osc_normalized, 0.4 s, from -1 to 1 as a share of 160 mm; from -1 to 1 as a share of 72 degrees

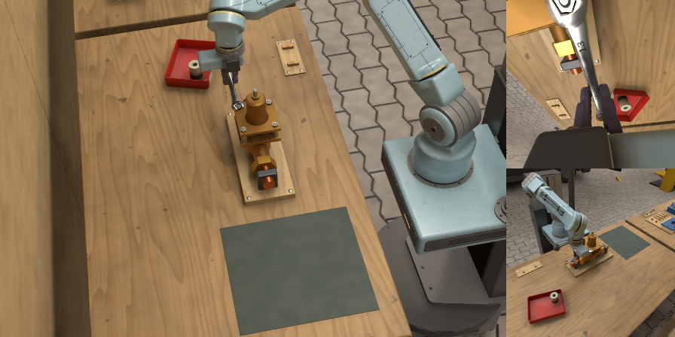R 555 -184 152, 0 0 -100, 100 0 0, 12. Base. Camera 693 1209 1480, -8 -64 -77, -98 18 -5

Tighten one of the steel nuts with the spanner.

[-0.249, 0.080, 0.005, -0.004, -0.001, -0.372, 1.00, 0.000, 0.000, 0.000]
